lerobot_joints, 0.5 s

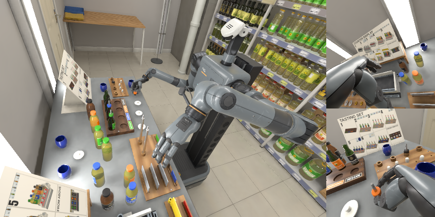R joints -17 13 27 116 54 -66 28, 452 -403 40, 31 69 -66, 83 -53 -16, 9, tips 16 29 123, 25 63 125, 6 45 64, -14 43 57. L joints 66 99 -45 99 -99 79 -136, 558 377 378, 0 0 -100, -91 -42 0, 96, tips 17 13 122, 29 -106 123, 6 -107 125, -18 -107 121. Torso joints 686. Base. Camera 769 637 815, -39 -66 -64, -91 37 17
{"right_j1.pos": -17.5, "right_j2.pos": 13.2, "right_j3.pos": 26.7, "right_j4.pos": 116.4, "right_j5.pos": 53.7, "right_j6.pos": -65.7, "right_j7.pos": 27.8, "right_grip.pos": 10, "right_thumb_x.pos": 16.1, "right_thumb_y.pos": 28.7, "right_thumb_z.pos": 123.0, "right_index_x.pos": 25.0, "right_index_y.pos": 63.5, "right_index_z.pos": 124.8, "right_middle_x.pos": 5.6, "right_middle_y.pos": 45.3, "right_middle_z.pos": 63.9, "right_ring_x.pos": -13.6, "right_ring_y.pos": 42.8, "right_ring_z.pos": 56.6, "left_j1.pos": 65.8, "left_j2.pos": 99.1, "left_j3.pos": -45.5, "left_j4.pos": 98.5, "left_j5.pos": -99.0, "left_j6.pos": 78.8, "left_j7.pos": -135.5, "left_grip.pos": 100, "left_thumb_x.pos": 16.9, "left_thumb_y.pos": 12.7, "left_thumb_z.pos": 122.0, "left_index_x.pos": 29.1, "left_index_y.pos": -106.0, "left_index_z.pos": 123.5, "left_middle_x.pos": 5.6, "left_middle_y.pos": -106.9, "left_middle_z.pos": 124.6, "left_ring_x.pos": -18.0, "left_ring_y.pos": -107.0, "left_ring_z.pos": 121.0, "t1.pos": 686.1, "forward.pos": 0.0, "left.pos": 0.0, "turn_left.pos": 0.0}

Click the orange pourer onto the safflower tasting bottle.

{"right_j1.pos": -17.7, "right_j2.pos": 13.2, "right_j3.pos": 26.3, "right_j4.pos": 115.8, "right_j5.pos": 54.0, "right_j6.pos": -64.9, "right_j7.pos": 27.6, "right_grip.pos": 0, "right_thumb_x.pos": 18.5, "right_thumb_y.pos": 39.3, "right_thumb_z.pos": 120.3, "right_index_x.pos": 24.0, "right_index_y.pos": 52.7, "right_index_z.pos": 121.5, "right_middle_x.pos": 5.6, "right_middle_y.pos": 45.3, "right_middle_z.pos": 63.8, "right_ring_x.pos": -13.5, "right_ring_y.pos": 42.9, "right_ring_z.pos": 56.7, "left_j1.pos": 65.8, "left_j2.pos": 99.0, "left_j3.pos": -45.5, "left_j4.pos": 98.5, "left_j5.pos": -99.0, "left_j6.pos": 78.8, "left_j7.pos": -135.6, "left_grip.pos": 100, "left_thumb_x.pos": 16.8, "left_thumb_y.pos": 12.6, "left_thumb_z.pos": 122.0, "left_index_x.pos": 29.1, "left_index_y.pos": -106.0, "left_index_z.pos": 123.5, "left_middle_x.pos": 5.6, "left_middle_y.pos": -106.9, "left_middle_z.pos": 124.6, "left_ring_x.pos": -18.0, "left_ring_y.pos": -107.0, "left_ring_z.pos": 121.0, "t1.pos": 686.1, "forward.pos": -0.1, "left.pos": 0.0, "turn_left.pos": 0.0}
